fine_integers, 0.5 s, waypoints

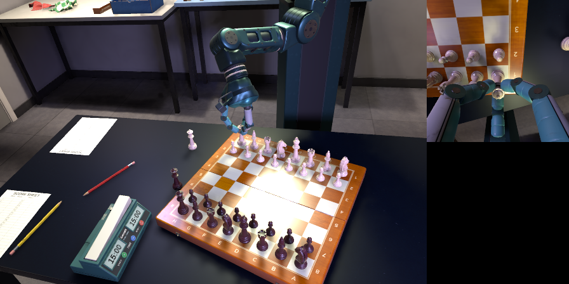R 310 -385 82, 0 -1 -100, -96 -28 0, 11, tips 0 -13 152, 12 7 152, -11 7 152. Camera 1072 -540 631, -79 7 -60, 16 98 -10
30992,-38498,8217,25011,-18846,81,1051,0,-1343,15165,1211,699,15185,-1148,663,15160

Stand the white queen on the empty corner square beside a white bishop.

31002,-38505,8174,25009,-18848,89,3008,0,-2294,15172,2043,1175,15185,-2014,1216,15250
